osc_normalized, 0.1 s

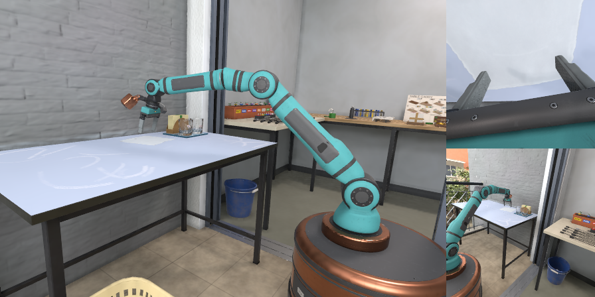R 1079 183 808, 25 4 -97, -18 98 -1, 104. Base. Camera 30 1199 1015, 49 -85 -20, -86 -51 4

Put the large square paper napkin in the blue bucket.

[-0.001, -0.001, -0.027, 0.000, 0.000, 0.000, -0.89, 0.000, 0.000, 0.000]
